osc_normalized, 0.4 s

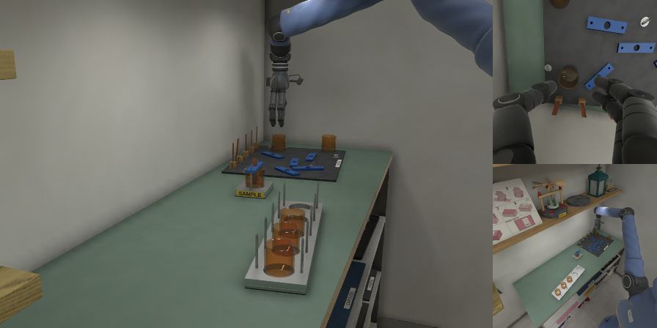R 143 -1158 133, 0 1 -100, 66 75 1, 65, tips 0 -45 176, 15 43 178, -15 43 177. Base. Camera 1081 323 415, -46 -85 -25, -88 47 0

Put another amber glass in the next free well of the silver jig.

[-0.027, -0.048, -0.118, 0.000, 0.000, 0.000, 0.13, 0.000, 0.000, 0.000, 0.000, 0.000, 0.000, 0.000, 0.000, 0.000, 0.000, 0.000, 0.000]
